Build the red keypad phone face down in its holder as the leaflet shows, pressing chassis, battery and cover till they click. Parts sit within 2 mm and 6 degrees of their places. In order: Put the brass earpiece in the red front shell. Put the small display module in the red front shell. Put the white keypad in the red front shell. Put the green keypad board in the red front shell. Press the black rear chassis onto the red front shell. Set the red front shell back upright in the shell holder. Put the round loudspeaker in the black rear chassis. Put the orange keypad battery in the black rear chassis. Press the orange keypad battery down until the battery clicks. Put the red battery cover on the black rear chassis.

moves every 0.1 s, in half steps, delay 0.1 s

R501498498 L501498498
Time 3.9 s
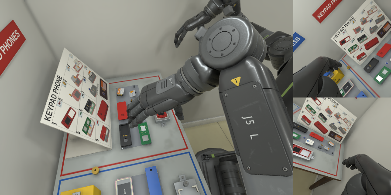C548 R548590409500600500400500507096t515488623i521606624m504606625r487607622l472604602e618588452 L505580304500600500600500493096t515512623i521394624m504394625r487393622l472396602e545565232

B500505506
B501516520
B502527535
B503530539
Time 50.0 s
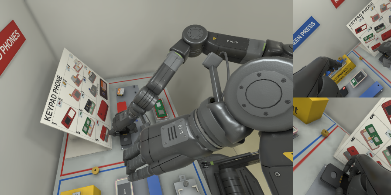C548 R473650330500600500402500481024t517519607i517574608m507543566r491540558l479540553e546576390 L505580278500600500600500503096t515512623i521394624m504394625r487393622l472396602e553564211

R561458549
R577476561m500501498r499501499l500501499
R584490569
R587498571
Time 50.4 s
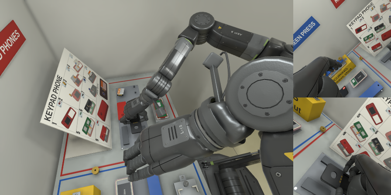C548 R486642341500600500402500481025t517519607i517574608m507544563r490541557l479540552e554570404 L505580278500600500600500503096t515512623i521394624m504394625r487393622l472396602e553564211

R584500569m500501500r500501499l500501499
R579500565
R572502557
R562506547
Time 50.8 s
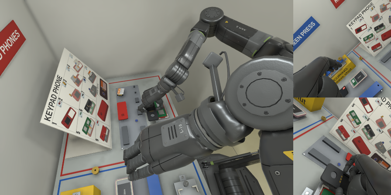C548 R504643356500600500402500481025t517519607i517574608m507545563r490542556l478542551e570571421 L505580279500600500600500503096t515512623i521394624m504394625r487393622l472396602e553565211

R545510534500500500500e546506532
R529514522
R515512510
hold
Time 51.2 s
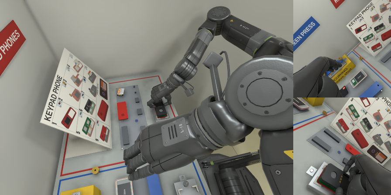C548 R513645363500600500402500481025t517519607i517574608m507545563r490542556l478542551e580573429 L505580279500600500600500503096t515512623i521394624m504394625r487393622l472396602e553564211

hold
hold
R503504499498502499500
R504510497495504497500
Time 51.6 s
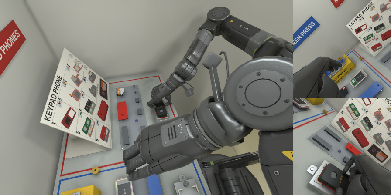C548 R513646363500600500402500481025t517519607i517574608m507545563r490542556l478542551e581573429 L505580279500600500600500503096t515512623i521394624m504394625r487393622l472396602e553565211

R501510498
R501506498
hold
hold
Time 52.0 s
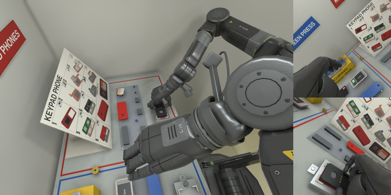C548 R513648363501600497401501483025t517519607i517574608m507545563r490542556l478542551e581574429 L505580279500600500600500503096t515512623i521394624m504394625r487393622l472396602e553564211

hold
R501504498t500510497i501490497m500500501r500501501l500500501
R501508498t501516495i502484494
R503512499500500500500t501518494i503483493r500501500
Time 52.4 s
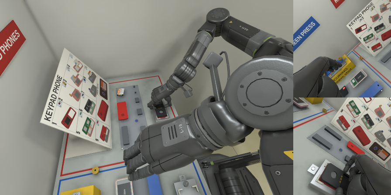C548 R513649363501600497402500483025t517519607i516574607m507545563r490542557l478542551e581574429 L505580279500600500600500503096t515512623i521394624m504394625r487393622l472396602e553564211

R503518499
R503522499m500500499
R503526499l500500499
R503530499
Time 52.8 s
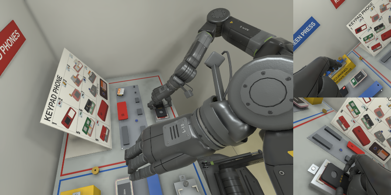C548 R513649363500600497402499483025t517520606i517575607m507545563r490543557l478542551e581575429 L506579279500600500600500503096t515512623i521394624m504394625r487393622l472396602e553565211

R503534499
R502530501
hold
hold
R502514501t501513497i502486496
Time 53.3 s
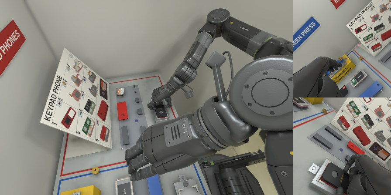C548 R513650362499600497402499483025t517520606i517575606m507545563r490543556l478542551e580575429 L506579278500600500600500503096t515512623i521394624m504394625r487393622l472396602e553565211

R502500501t500504499i500495499
R500498500t500499500i499500500
Rt499498500i500501500
Rt499498500i500503500
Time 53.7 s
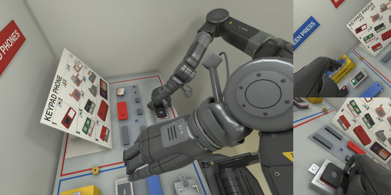C548 R513649363501600497402500482025t517519606i517575606m507545563r490543556l478542551e581575429 L505580278500600500600500504096t515512623i521394624m504394625r487393622l472396602e553565211

R503498499t500498500i500503501
Rt500498501
hold
Rm500499505r500498503l501499504
Rt499499501i499501501m500499506r500499503l500499503
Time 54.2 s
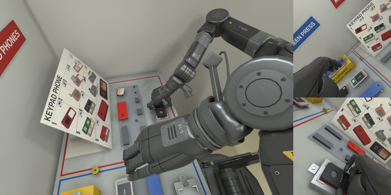C548 R513650363501600497402501483030t516517607i516578607m507545563r490543556l478542551e581575429 L505580279500600500600500503096t515512623i521394624m504394625r487393622l472396602e553564211

R501494498t500504499i500498500m499499511r500498509l501498508
R499482497t501510499i501492500
R496470496t501511499i501489500m500500505r500499506l501499505
R472468484t501507500i501494500
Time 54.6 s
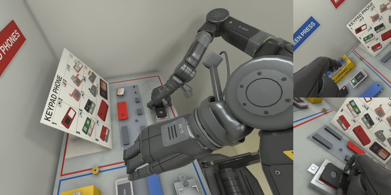C548 R513648363501600497401500483025t516519607i516576607m506543573r490541564l479539558e581575429 L505580279500600500600500503096t515512623i521394624m504394625r487393622l472396602e553564211

R445472472502500501500t501506498i501496498m500500499r500500499l500500499e450478466
R418482463t503522492i502487492m500500497r500500497l500500498e431474450
R399500456501498503500t506534486i504480488l501500497
R404530456t507529490i504482491m500500497r500500497
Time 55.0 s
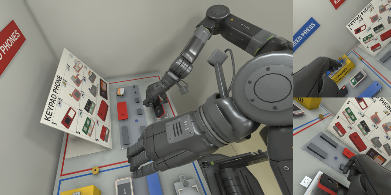C548 R504640359500600498401499483018t512521605i518566605m506544573r490541565l479539558e574569424 L507579279500600500600500503096t515512623i521394624m504394625r487393622l472396602e553565211

R420530464502500501500t505517495i502487496m500500497r500500497l501501498
R446522475t503511498i501491500m500500497l500500498
R469526482501498503500t501488506i498510507m500500504r500500504l500500503
R487528491m500501503r500500502l500500502
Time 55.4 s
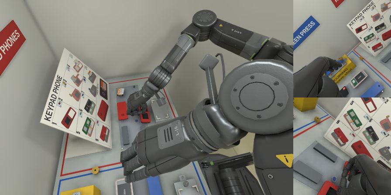C548 R485646351501600499402501482000t517542602i520554602m506544569r490540561l479540555e560571412 L504580278501600500600499504096t515512623i521394624m504394625r487393622l472396602e553565211

R496524496501500503500t500487504m500501503l500500502
R497514496m500500502r500500502l500500502
hold
Rt500499500
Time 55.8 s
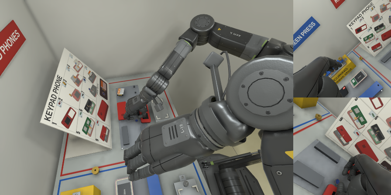C548 R484651350500600500402500481009t517530606i518564607m506544573r491540564l479539558e557574409 L505580278500600500600500503096t515512623i521394624m504394625r487393622l472396602e553565211

hold
hold
R502498501
hold
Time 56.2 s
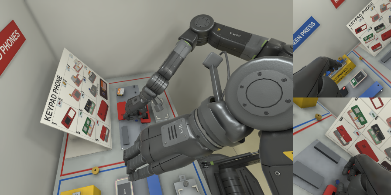C548 R483651350500600500402500481010t517529606i518565607m506544574r491540566l479539560e557574409 L505580279500600500600500503096t515512623i521394624m504394625r487393622l472396602e553565211

R501500503
hold
hold
hold
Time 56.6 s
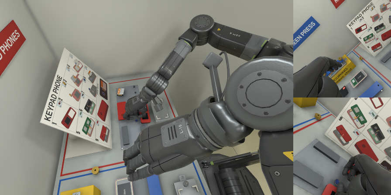C548 R483652350500600500402500481010t518529606i518565607m506544574r491540566l479539560e557574409 L505580278500600500600500503096t515512623i521394624m504394625r487393622l472396602e553565211

R504508497
R505518498
R505520498
R505524498501500498500
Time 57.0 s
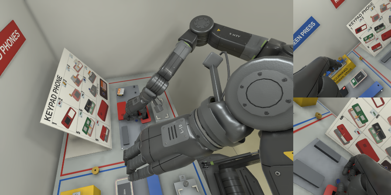C548 R483653350500600500402499481009t517530605i518565607m506544574r491540566l479539560e557575409 L505580278500600500600500503096t515512623i521394624m504394625r487393622l472396602e553565211

R505524498t501498503
R504524500
Rt501496504
Rt501496505
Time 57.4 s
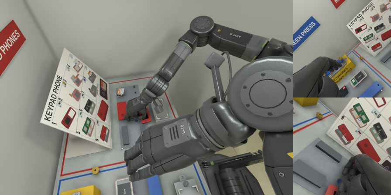C548 R484653349500600500402500481008t517531604i518565607m506544574r491540566l479539560e557575409 L506579278500600500600500503096t515512623i521394624m504394625r487393622l472396602e553565211

hold
R504516504t502495505
R504512504t502495505
R505506503t502494505
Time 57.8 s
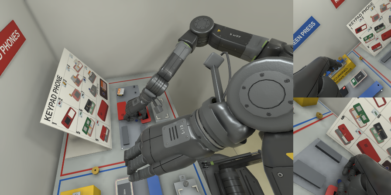C548 R483653349501600500402501481008t517531605i518565607m506544574r491540566l479539560e557575409 L505580278500600500600500503096t515512623i521394624m504394625r487393622l472396602e553565211

R506502501
R506498501t501494504
R506494501t500495504
R506490501t500496502
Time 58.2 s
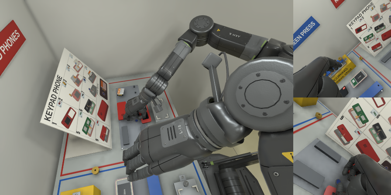C548 R483652350501600500402501481010t519529608i518565607m506544574r491540566l479539560e557575409 L505580278500600500600500503096t515512623i521394624m504394625r487393622l472396602e553565211

R504484500t499498501
R503474499t499500499
R501460498t499503498
R503438499t499504497e506464501
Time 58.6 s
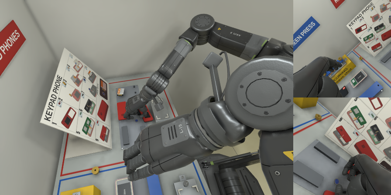C548 R484649350500600500402501481014t518525610i518565607m506544574r491540566l479539560e558573410 L505580279500600500600500503096t515512623i521394624m504394625r487393622l472396602e553565211

R504418500
R508404506
R512400515
R520404531
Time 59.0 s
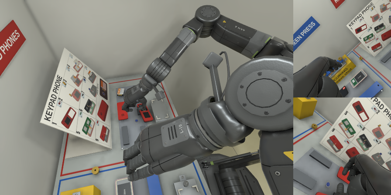C548 R484633351500600500402500481010t517529607i518565607m506544574r491540566l479539560e561565412 L505580278500600500600500503096t515512623i521394624m504394625r487393622l472396602e553564211

R528414546
R536438558
R541460565
R540478563
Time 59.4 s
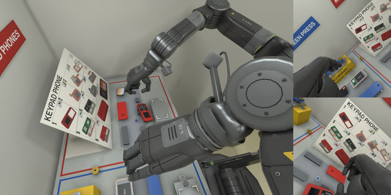C548 R490615360500600500402500481010t517529607i518565607m506544574r491540566l479539560e571560420 L505580278500600500600500503096t515512623i521394624m504394625r487393622l472396602e553564211

R533486550
R524490537
R518494522
R511496510
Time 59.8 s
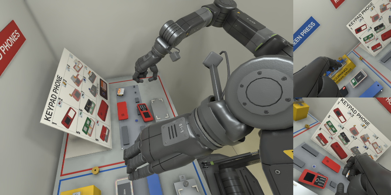C548 R497612372500600500402500481010t517529607i518565607m506544574r491540566l479539560e582563428 L505580279500600500600500503096t515512623i521394624m504394625r487393622l472396602e553565211

R504496502
Re499492497
hold
hold
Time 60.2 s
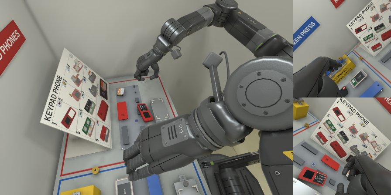C548 R498612374500600500402500481010t517529607i518565607m506544574r491540566l479539560e583563429 L505580279500600500600500503096t515512623i521394624m504394625r487393622l472396602e553565211

hold
hold
hold
R502496496
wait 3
Lt500501500i500498500
Lt500507497i500492496m500495498r500498499
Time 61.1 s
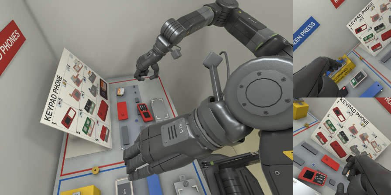C548 R498611374500600500402500481010t517529607i518565607m506544574r491540566l479539560e583563428 L505580279500600500600500503096t515512623i521394624m504394625r487393622l472396602e553565211

R504498497 Lt498515492i500486492m500487492r500491495l500495497
Lt500520488i500480487m500484489r500488492l499491494
Lt499518487i500481485m500484488r500480485l498484486
Lt501511490i500488489l498484484
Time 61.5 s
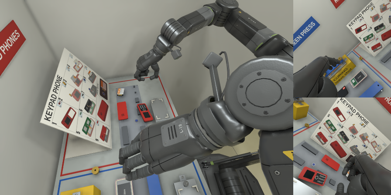C548 R498612374500600500402500481010t517529607i518565607m506544574r491540566l479539560e583563428 L505580279500600500600500503096t514529614i521379617m504381617r487384616l472390599e553565211

Li500494493m500491493r500490492
Li500497497m500495496r500495496
Lt500500499l499495494
R503494504500502500500t500494499i499507500 L502502505499506502500t500495505i500507506m500505505r500505505l501505505
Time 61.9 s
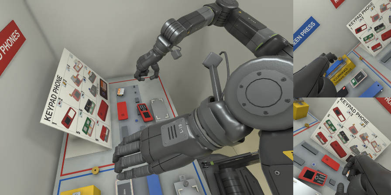C548 R498612374500600500402500481010t517529607i518565607m506544574r491540566l479539560e583563428 L505580279500600500600500503096t515536607i521371607m504370609r487370605l470378587e553565211

R505490512500506500500t499488500i498512500 L501510521496518503500t500489509i500511509m500511509r500511509
R511484523500508500500t498487501i498513501 L498520539494528504500t500488509i500505503m500504501r500506505l501503503
R516478535502508501500 L495528558494530504500t500501499i500501501m500502501l501500500
R518474545502510501500 L493536575494528504500t500501499i500502502m500503502r500502502l500501501
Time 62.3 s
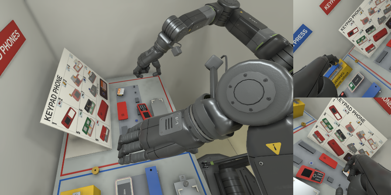C548 R499609378500600500401500485028t516517607i516577608m506544574r491540566l479539560e585563430 L504583285498600497599501488096t515526615i521378613m504377614r487377612l471382591e551566213

R519470555500510500500 L492542586493530505500t500502499i500503503m500503504
R521470556500508500500 L492544590495530506500t500498501i500504503m500504503
R519472550500508500500 L493544589496528504500t500497502e482514558
R515472541500510500500 L492546588496530504500t500491505i500507503m500504501
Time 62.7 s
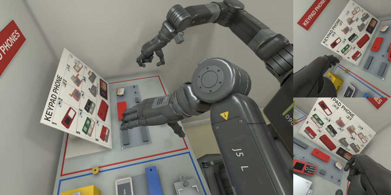C548 R503604390500600500400500492031t515515608i516579608m506544574r491540566l479539560e593565433 L502593304494600492594503466096t515528614i521381616m504380617r487380614l471383592e547570225

R512478533500510500500 L492544588496530504500t501472511i500516506m500509503
R512482526501508498500 L492546588496528504500t501500500i500499499m500500501
R509486518501508498500 L492544588495528506500t500494502i500502501m500501501
R506490510502508501500 L493544589495530506500t500515493i500490496m500495498
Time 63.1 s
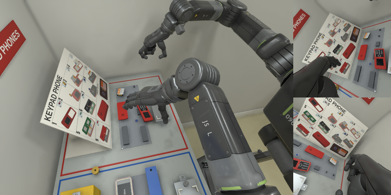C548 R506600397501600500400501499031t515515608i516579608m506544574r491540566l479539560e597567435 L500603324489599489584503446096t516514620i521388619m504384619r487380614l471383593e543574239

L493544589494530504500t499508496m500497499e501502570
L492546590494530504500e506476572
L492544588495528506500e510484574
L491550580496528507500e510512577
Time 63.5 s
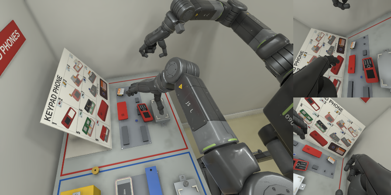C548 R506599398500600500400500502031t515515608i516579608m506544574r491540566l479539560e598567435 L498613342485598487571502430096t515524616i521382616m504381618r487380614l471383593e543574255

L493564571496530504500e512536569
L495574554496530504500e512544556
L498582535496528504500
L500576518496528504500
